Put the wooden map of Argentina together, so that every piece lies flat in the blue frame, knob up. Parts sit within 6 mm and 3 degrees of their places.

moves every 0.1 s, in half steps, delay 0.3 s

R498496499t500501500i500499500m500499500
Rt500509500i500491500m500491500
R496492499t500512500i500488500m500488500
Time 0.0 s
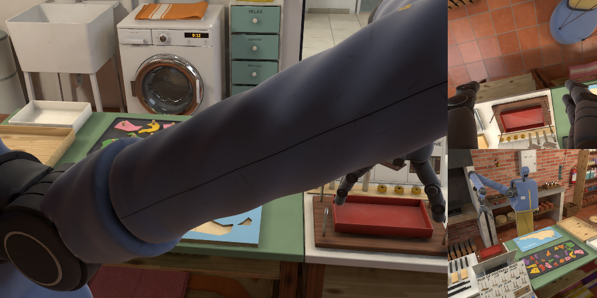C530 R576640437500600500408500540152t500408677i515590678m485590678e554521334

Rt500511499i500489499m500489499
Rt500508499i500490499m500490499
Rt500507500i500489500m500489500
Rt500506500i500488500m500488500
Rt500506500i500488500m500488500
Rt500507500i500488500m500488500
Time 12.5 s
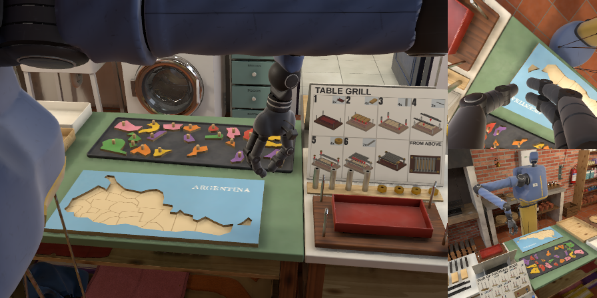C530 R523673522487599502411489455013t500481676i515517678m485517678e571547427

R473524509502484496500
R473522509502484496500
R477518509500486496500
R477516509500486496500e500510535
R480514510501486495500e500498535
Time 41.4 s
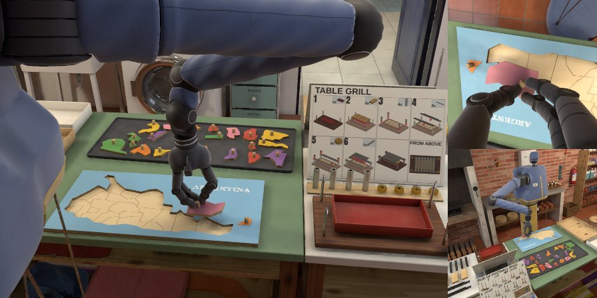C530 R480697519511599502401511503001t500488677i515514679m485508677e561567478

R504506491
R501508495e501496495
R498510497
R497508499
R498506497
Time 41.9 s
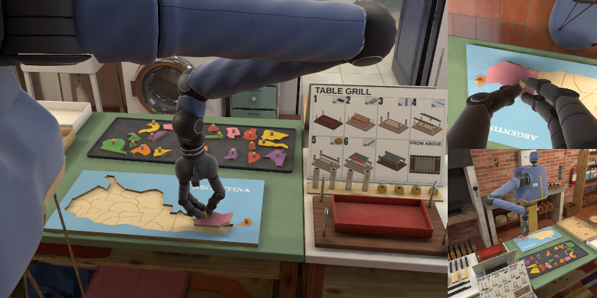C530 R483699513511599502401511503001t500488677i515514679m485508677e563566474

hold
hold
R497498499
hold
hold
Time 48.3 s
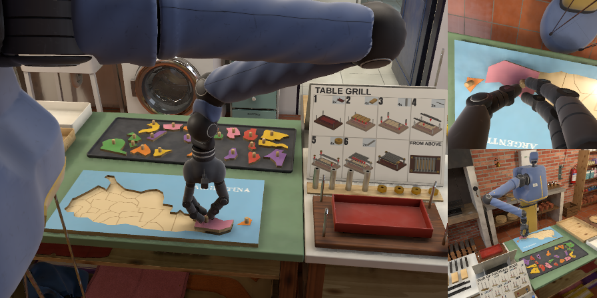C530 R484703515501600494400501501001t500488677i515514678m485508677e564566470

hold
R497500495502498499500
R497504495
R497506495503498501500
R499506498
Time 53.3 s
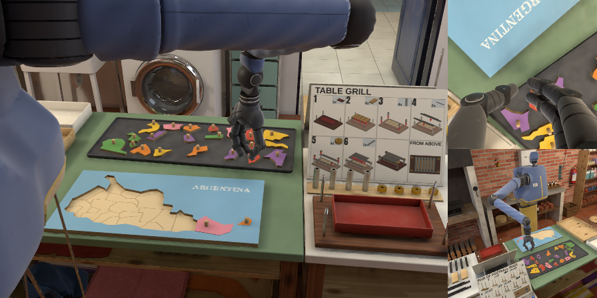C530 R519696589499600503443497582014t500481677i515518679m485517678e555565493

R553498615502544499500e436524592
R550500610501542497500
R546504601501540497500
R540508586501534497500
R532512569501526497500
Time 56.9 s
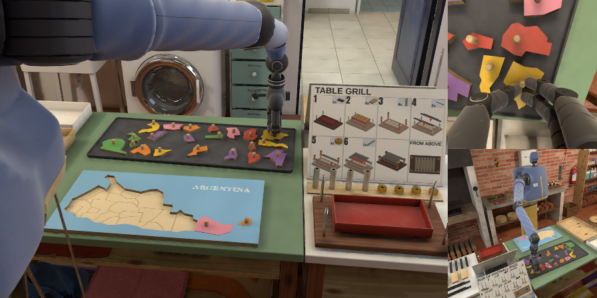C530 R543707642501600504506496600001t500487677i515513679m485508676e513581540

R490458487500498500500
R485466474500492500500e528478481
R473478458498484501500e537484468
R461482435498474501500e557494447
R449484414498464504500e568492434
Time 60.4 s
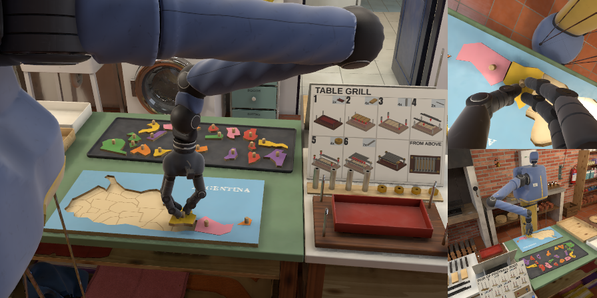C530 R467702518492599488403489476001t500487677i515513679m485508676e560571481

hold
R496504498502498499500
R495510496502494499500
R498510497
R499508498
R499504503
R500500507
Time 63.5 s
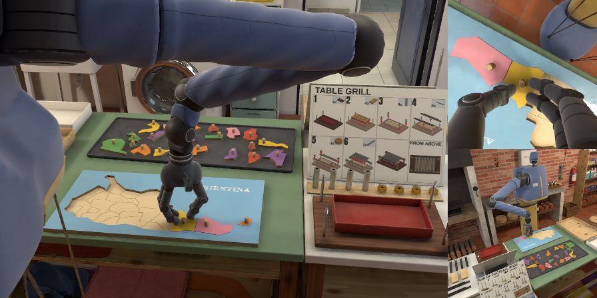C530 R467707518496600499404496473019t500477677i515520678m485518677e560574479

R497468499t500503500
R501468506t500504500i500498500m500499500
R510470520t500502499i500497499m500498499
R521472534499498498500t500503499i500496499m500496499
R533478555t500501500i500499500m500499500
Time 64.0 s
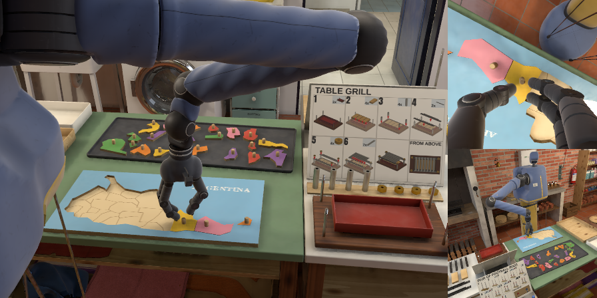C530 R468701518496600500404496473018t500479677i515519678m485519678e561571477

R543484572500496500500t500503500i500498500m500499500e502476503
R553488589500496500500m500499500
R560492597500496500500t500500501i500501500m500501500
R562496600500494500500m500501501
R561496601
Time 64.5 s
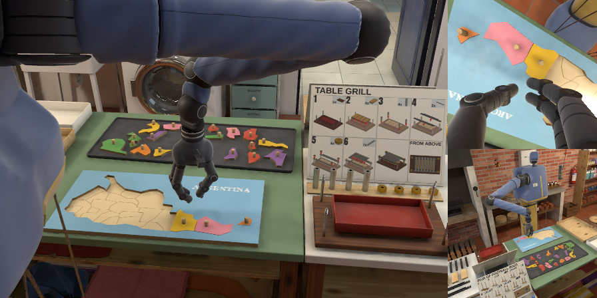C530 R478697535496600499405496470011t500482676i515516678m485517677e561566479

R561496601501496497500
R562496603501494497500e484496540
R562496600e482494544
R560496599502496499500e480496545
R561496598503496498500
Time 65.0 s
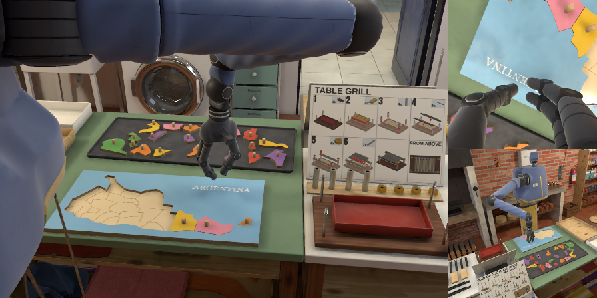C530 R496697563496600498406496466014t500481677i515518678m485518678e558565487

R562496600503496498500
R557500592501496497500
R549506582501496497500
R538510568502496496500
R532512553
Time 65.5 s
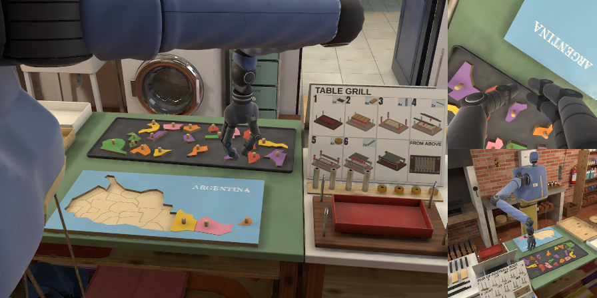C530 R513697590496600498408495462014t500481677i515518678m485518678e552566500

R522512536502498499500e477508532
R513512522
R507506512
R500502504
R498498501
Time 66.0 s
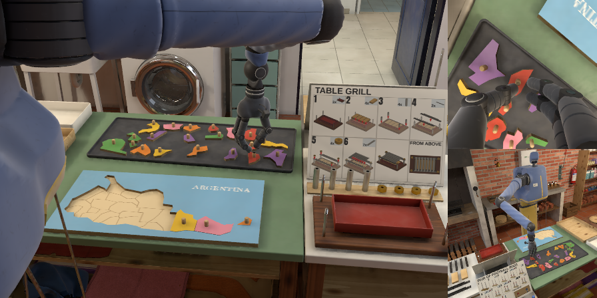C530 R521701604496600498408496460014t500481677i515518678m485518678e546567509

hold
hold
R498496497
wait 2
R497510499
R496522500
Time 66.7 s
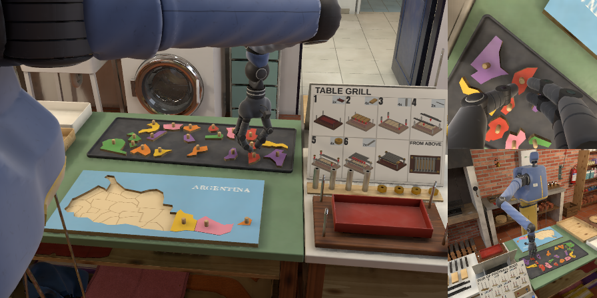C530 R522702605497600498408496460014t500481677i515518678m485518678e545568510

R496524500
R499518498
R498508497
R498500497
hold
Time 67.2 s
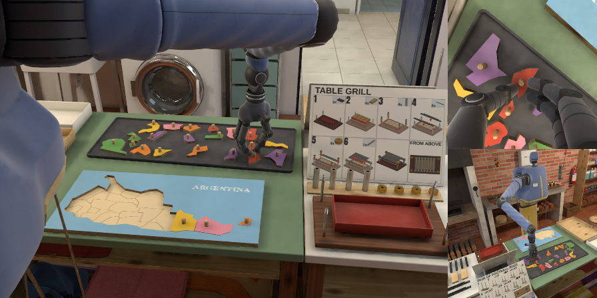C530 R521706605497600498408496460014t500481677i515518678m485518678e544571511

Rt500505500i500496501m500495500
Rt500506500m500494500
Rt500506500i500495500m500494500
Rt500506499i500494499m500494499
Rt500501499i500498499m500494499
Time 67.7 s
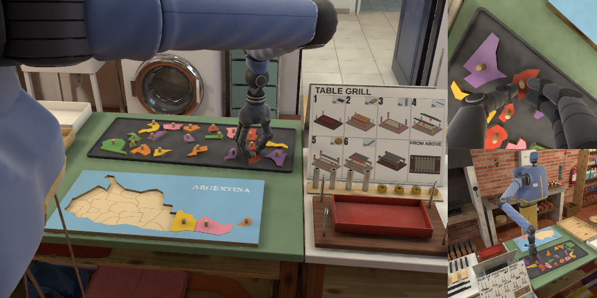C530 R521707605497600498408496460010t500483677i515516678m485516678e544571511

Rt500503498i500496498m500498499
Rt500505498i500495498m500499499
hold
hold
R496482498
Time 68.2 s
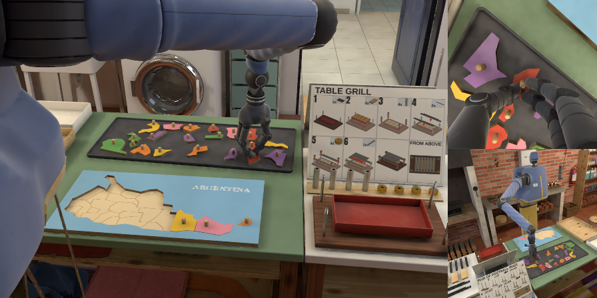C530 R521707605497600498408496460002t500487677i515514678m485508677e544571511

R496468498
R497460495
R494460490
R481468481500494500500
R472478468500488500500
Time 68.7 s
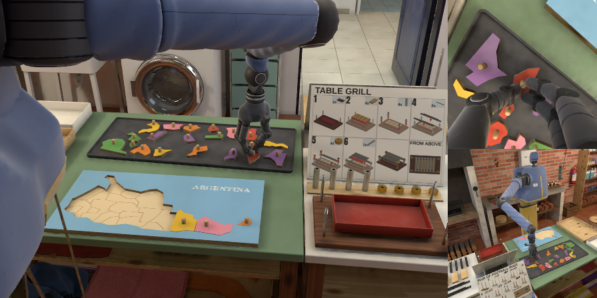C530 R521703605497600498408496460001t500488677i515514679m485508677e545569510

R455484448500480500500e515488479
R440486431500472500500
R426490416498464501500
R421496407498460501500
R417498405498460501500
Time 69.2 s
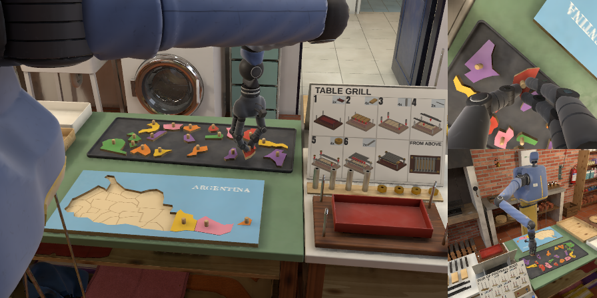C530 R514697596497600498414497450001t500488677i515514679m485508677e550565503

R416498403498460501500e513496478
R414498403498460501500
R415498404498460501500
R416498403498460501500
R416498403498460501500
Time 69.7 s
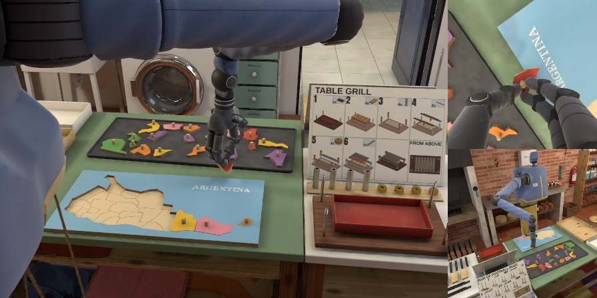C530 R492697571498600498438497422001t500488677i515514679m485508677e554564496

R416498403498460501500e496508505
R416498403498460501500e495512508
R415498404498460501500e492516514
R415500404498460501500e487520522
R424500413498464501500e482522525
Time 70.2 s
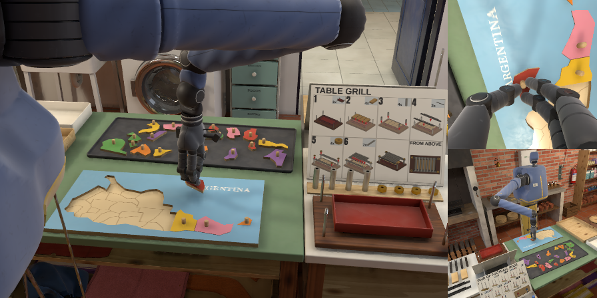C530 R470697545499600497471497404001t500488677i515514679m485508677e553566496

R431504420498468501500e478522529
R442506434498474501500
R455506448498478501500
R467504461498484501500
R477504474500490500500
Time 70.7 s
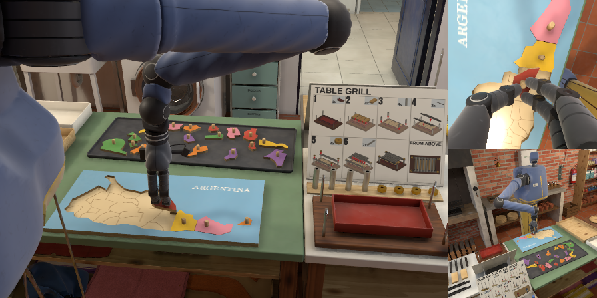C530 R450698522500600497504497400001t500488677i515514679m485508677e547573505

R486502485
R493500492498498501500
R495498496
R496498498500500500500
hold
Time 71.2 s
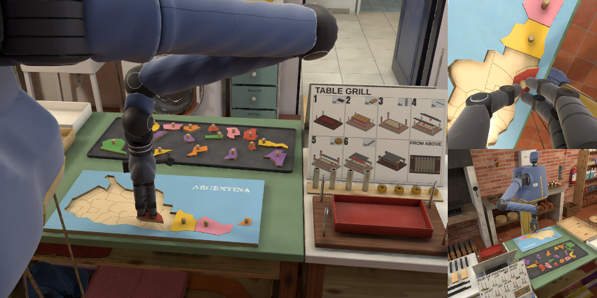C530 R444699515500600496515496401001t500488677i515514679m485508677e544576509

hold
R500510500498502497500
R502522503495504496500
R499524503
R500520500
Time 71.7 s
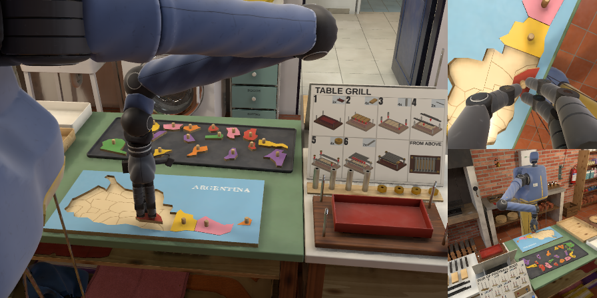C530 R444701515501600495515495401001t500488677i515514679m485508677e543577510

R498514497
R498510497
R498506497
R497502495
hold
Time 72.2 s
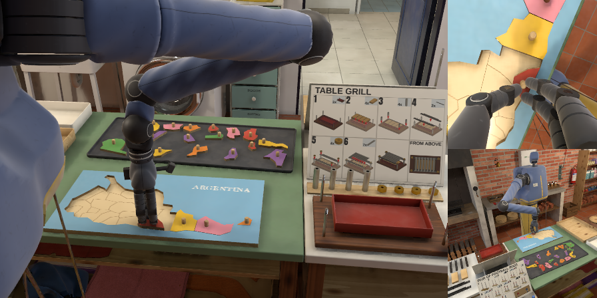C530 R444706515501600494514494401001t500488677i515514679m485508677e542580510

R497500495
R498500497
R497500499
hold
hold
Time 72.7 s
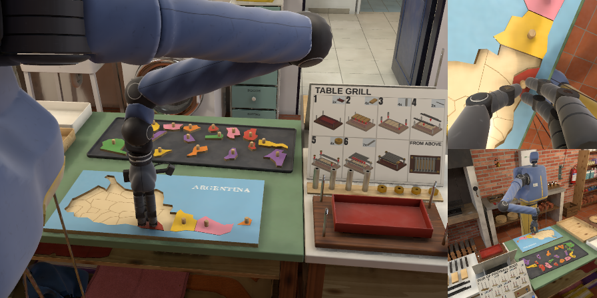C530 R444707514501600494514494401001t500488677i515514679m485508677e542581510

Rt500502499i500496498
Rt500501500i500498500
Rt500499500i500501500m500501500
Rt500498500i500502500m500503500
Rt500496500i500503500m500504500
Rt500495500i500504500m500505500
Rt500491500i500506500m500508501
Rt500490500i500502499m500507501
Rt500491500m500506501
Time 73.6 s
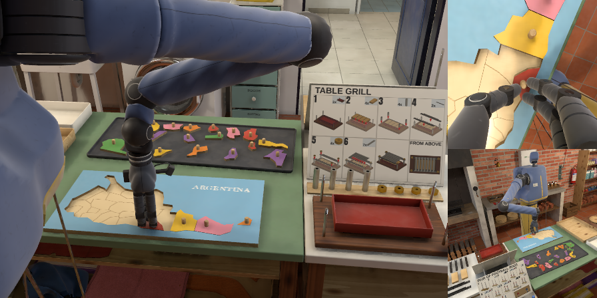C530 R444707515501600494514494401007t500485676i515518679m485512677e542581510

Rt500496500
R498496497t500501500
R500486496t500503500
R500474496
R500468500e508476498
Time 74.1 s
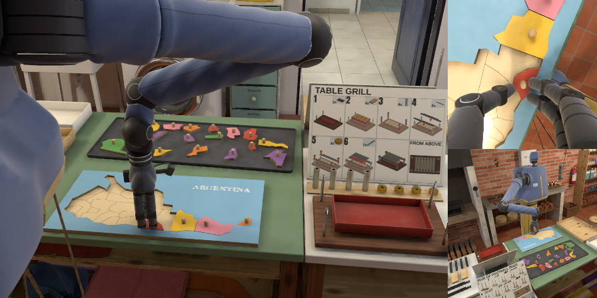C530 R444707514501600494514494401022t500476676i515520678m485519678e542581510

R501466506500502500500t500503500i500497500m500498500
R506470522500508500500t500502499i500498499
R515474540499514498500t500502500i500498500
R526480563499524498500t500502500i500498500m500498500
R535484582500532500500t500501501i500499501m500499500
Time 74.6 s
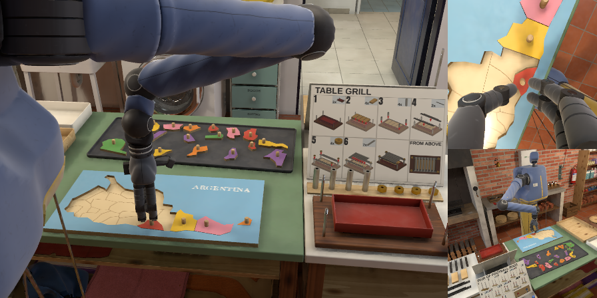C530 R445700516501600494511494401016t500480676i515519678m485519678e543576510

R545488599500540500500t500501500i500499500m500498500e517470483
R550492610502544499500m500501500
R551496616501546497500m500501500
R552498614501546497500m500501500
R551496612502546499500i500501500e499488505
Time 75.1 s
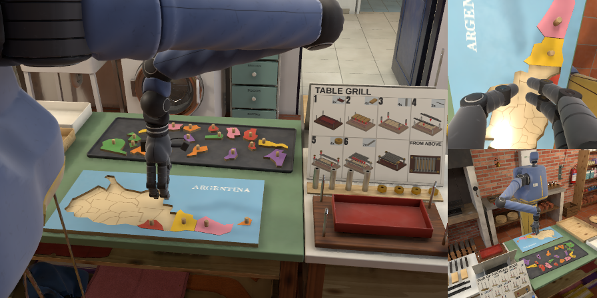C530 R456697540500600493480493402013t500481676i515517678m485517678e547569507

R551496612502546499500
R552496614503546498500
R552496614503546498500
R551496612503546498500
R552496614503546498500e474504534
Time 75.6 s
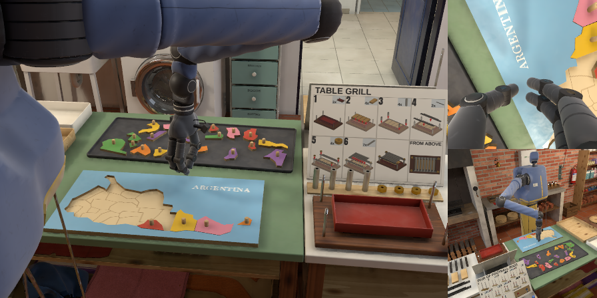C530 R470697572498600493440493420013t500482676i515518678m485518678e545567511

R550498610503544498500e470502539
R552496614503546498500
R551496612503546498500
R551496612502544496500
R551496612502546496500
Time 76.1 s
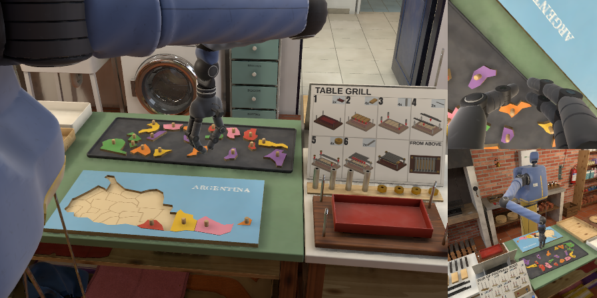C530 R485697603496600495412494453014t500482676i515518678m485518678e537568520

R548496611504546495500
R546502601505542497500e432516562
R541508592503536498500
R534512575502530496500
R525514557504524495500
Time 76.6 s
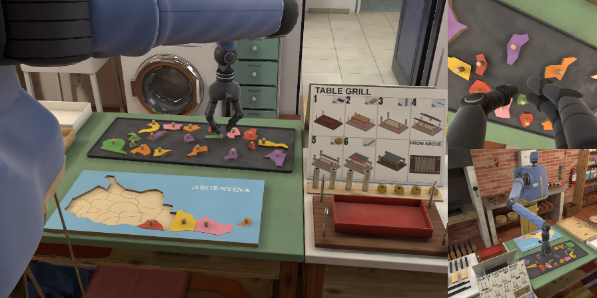C530 R499697634495600498400495494014t500482676i515518678m485518678e522571535

R516514539504518495500
R512510523502512496500
R504506511
R500502504502502499500
hold
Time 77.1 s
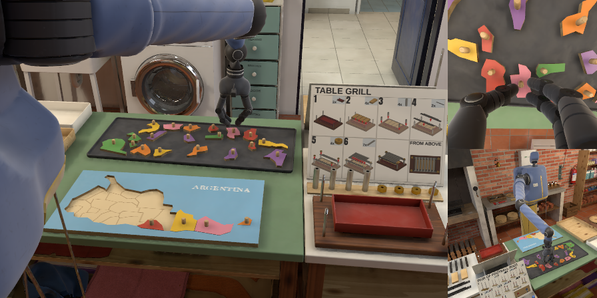C530 R506701649496600500401496515014t500482676i515518678m485518678e507576546

hold
hold
hold
hold
hold
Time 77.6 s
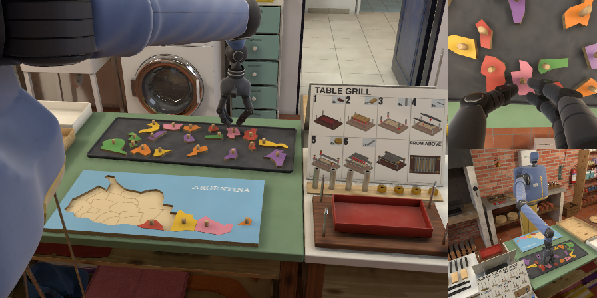C530 R507702650497600501401497515014t500482676i515518678m485518678e505577547

hold
hold
R497494495
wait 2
R498496497
R498504497
R497516499
R496522500
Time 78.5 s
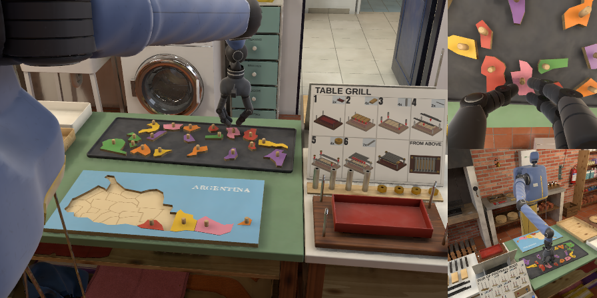C530 R507701650497600501401497515014t500482676i515518678m485518678e506576546

R495522499
R497514495
R497504495
hold
Rt500503500i500496500m500496500
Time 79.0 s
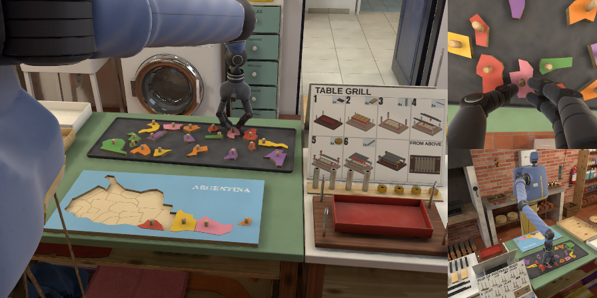C530 R506707651497600500401497515014t500482676i515518678m485518678e502580548

Rt500504500i500495500m500495500
Rm500495500
Rt500504501i500495500m500495500
Rt500499500i500499500m500495500
Rm500495500
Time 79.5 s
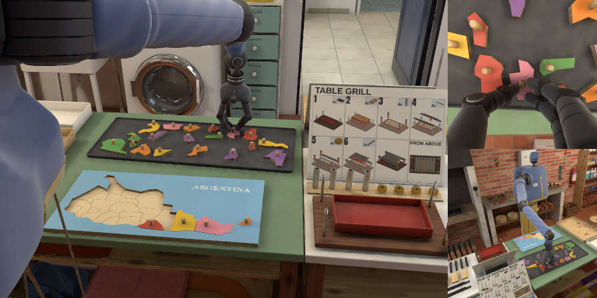C530 R506707651497600501401497515007t500485676i515514678m485514678e502580548

Rt500503499i500498499m500499499
Rt500506499i500496499m500499499
hold
Ri500495499
Ri500494498
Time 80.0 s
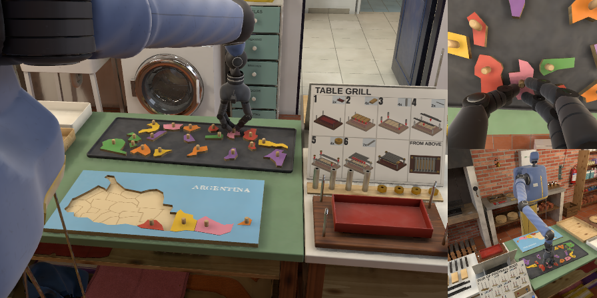C530 R506707651497600501401497515003t500486677i515513678m485509677e502580548

hold
hold
R497484495
R497468495
R498458492
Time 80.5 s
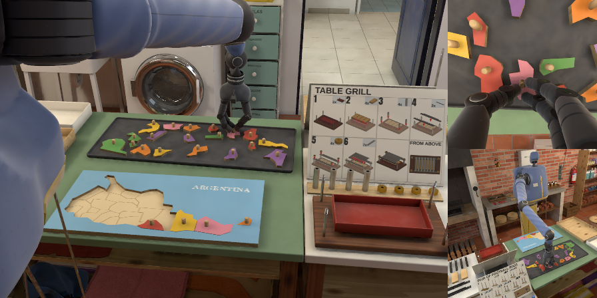C530 R506707651497600501401497515002t500487677i515513679m485509677e502580548

R493460485
R484468477500496500500
R475476462500490500500
R463482438498482501500
R452486419498476501500e558488456
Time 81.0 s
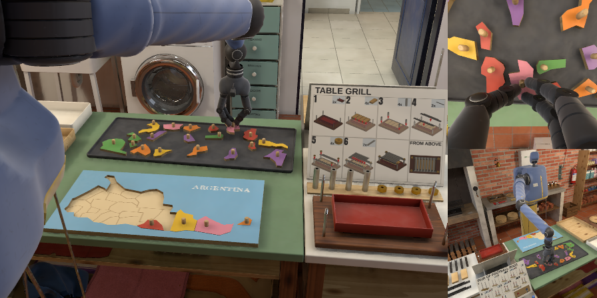C530 R505699648497600501401497514002t500487677i515513679m485509677e510575544

R441490402498470501500e561488450
R433494393498468501500e557494447
R430498388498466501500e550498451
R429500386498466501500e543500455
R430498388497466502500e536500460
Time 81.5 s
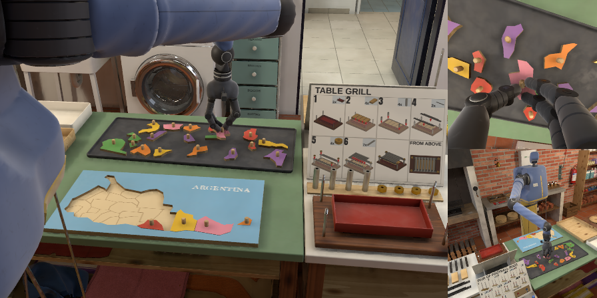C530 R492696626498600500400498491002t500487677i515513679m485509677e528571530

R431498390497466502500e529500466
R431500390497466502500e525502468
R430500388497466502500e524504469
R430498388498466501500e518506475
R429498386498466501500e514506480
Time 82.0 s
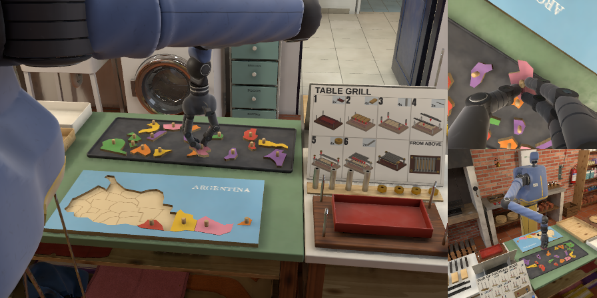C530 R474697596498600499408498461002t500487677i515513679m485509677e538570518

R430498388497466502500e510510485
R430500388497466502500e505512490
R430500388498466501500e501512495
R430500388498466501500e495510503
R430500388498466501500e490518506
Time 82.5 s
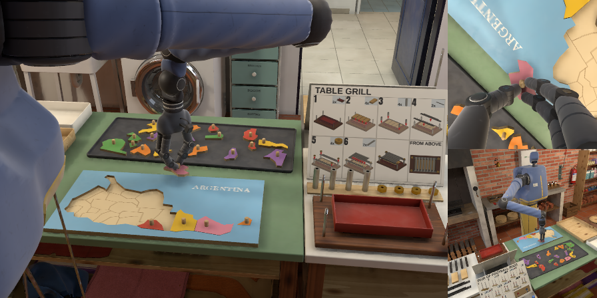C530 R456697566498600498425497434002t500487677i515513679m485509677e542571514

R431498390498466501500e486520511
R438500400497470499500
R445504409497474499500
R452506424498476501500e477516521
R461506439498482501500e478492529
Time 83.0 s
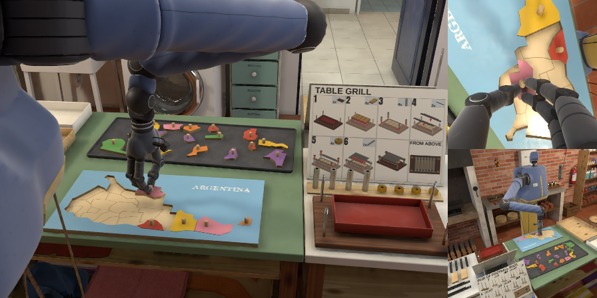C530 R438697537499600498449497414002t500487677i515513679m485509677e538576517

R472504456498488501500e484488524
R480504470498492501500
R490502483498494501500
R494500490
hold
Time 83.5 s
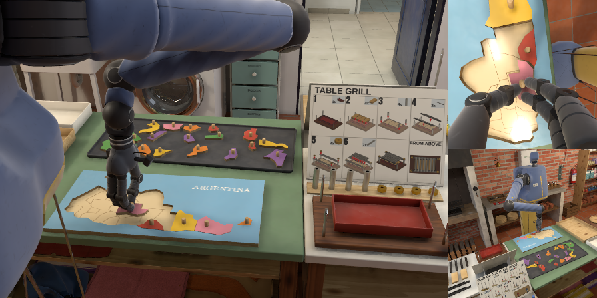C530 R429699522499600497463496407002t500487677i515513679m485509677e531577524

hold
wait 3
R500498500
hold
R497498499
hold
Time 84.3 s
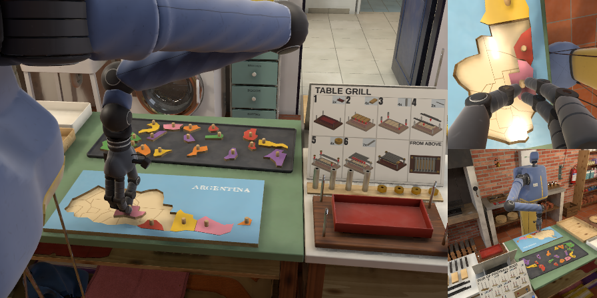C530 R428699521498600496464496407002t500487677i515513679m485509677e531578524

hold
R497510499499498498500
R496522500497494499500
R497524499
R499520498
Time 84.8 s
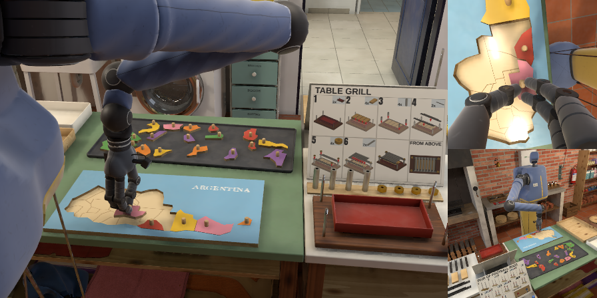C530 R428700522498600496464496407002t500487677i515513679m485509677e530578525

R499514498
R499510498
R498506497
R500502496
R500500496
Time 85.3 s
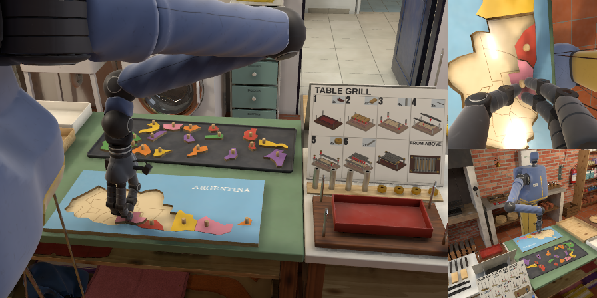C530 R428706522499600495467494406002t500487677i515513679m485509677e530582524

hold
R498500497
hold
hold
hold
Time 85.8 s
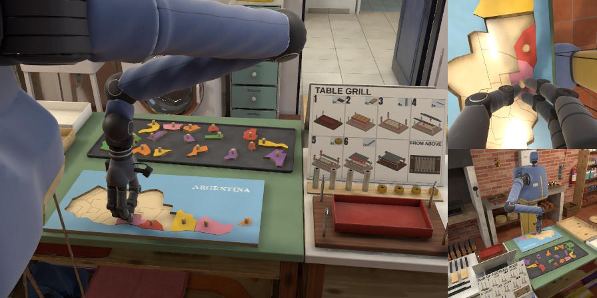C530 R429707521499600495467494406002t500487677i515513679m485509677e530583524

Rt500502499i500497499
Rt500499500i500499500
Rt500498500i500502500m500502500
Rt500497500i500503500m500503500
Rt500496500i500504500m500505500
Rt500496500i500504500m500506501
Ri500502500m500506501
hold
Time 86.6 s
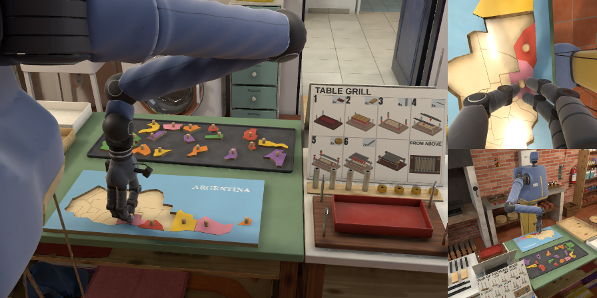C530 R429707521499600495467494406008t500483677i515516679m485511677e530583524

Ri500500499
hold
R498492497
R498482497
R497472499
R499466503
